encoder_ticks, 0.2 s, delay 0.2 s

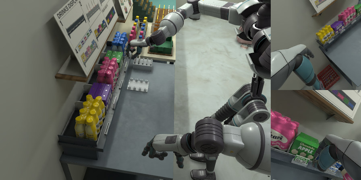R joints 90 55 -98 112 15 -63 95, 750 -231 229, 33 1 -94, 93 -19 32, 5, tips 21 39 153, 24 76 155, 9 55 93. L joints 115 106 -102 110 91 -53 -8, 487 649 357, 0 1 -100, -99 17 0, 85, tips 21 14 152, 22 -130 152, 9 -54 93. Torso joints 535. Base. Camera 562 1095 1089, 8 -74 -67, -99 -15 5
3069,2671,929,3323,2218,1331,3134,5,21,39,153,24,76,155,9,55,93,3362,3258,891,3298,3080,1440,1962,85,21,14,152,22,-130,152,9,-54,93,535,0,0,2048

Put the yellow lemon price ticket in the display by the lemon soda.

3065,2790,920,3338,2210,1428,3109,5,22,39,153,23,76,154,9,55,92,3362,3258,891,3298,3080,1439,1962,85,22,14,152,22,-130,152,9,-55,92,535,0,0,2048
